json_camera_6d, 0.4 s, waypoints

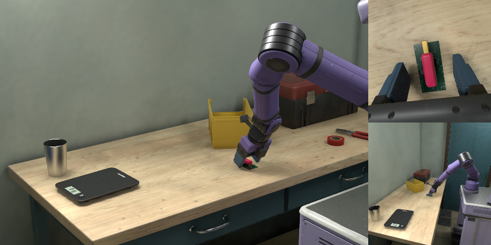R 213 123 2070, -26 70 67, 82 -20 53, 66. Camera 793, -2 -95 -31
{"arm": {"position": [0.213, 0.123, 2.070], "rotation": [-0.505, -0.688, 0.521, 0.823, -0.203, 0.530], "gripper": 0.066}}

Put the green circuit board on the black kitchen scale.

{"arm": {"position": [0.212, 0.123, 2.069], "rotation": [-0.505, -0.687, 0.522, 0.823, -0.203, 0.530], "gripper": 0.001}}
